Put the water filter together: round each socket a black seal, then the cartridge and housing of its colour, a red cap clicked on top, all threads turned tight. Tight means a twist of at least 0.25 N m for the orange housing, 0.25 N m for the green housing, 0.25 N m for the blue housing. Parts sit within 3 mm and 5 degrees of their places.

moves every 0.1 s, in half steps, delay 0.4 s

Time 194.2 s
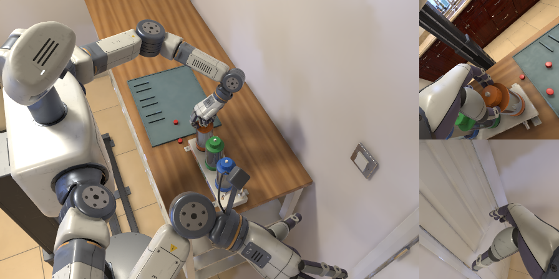C554 R545650300582548532542488410096t515488623i521606624m504606625r487607622l472604602e447664249 L497770464500600500592500539048t515485625i524422626m507422626r490459564l478460557e450698497

L499500502500384500500e416502557
L500500500501382498500
L500500500501382498500l500501501e403490552
L500500500499384497500
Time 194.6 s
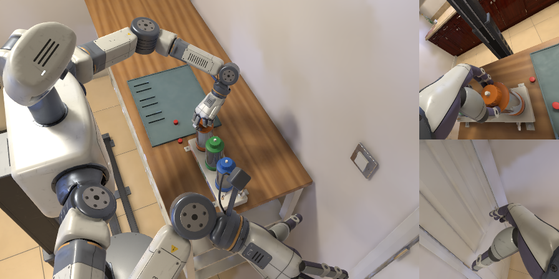C554 R545650300582548532542489410096t515488623i521606624m504606625r487607622l472604602e447664249 L497770464500600501559500581048t515485625i524422626m507421626r490459566l478460559e441699503

L500500500499394497500e421478535
L498500499499404497500e443466526
L500500500500414500500
L501500498500424500500
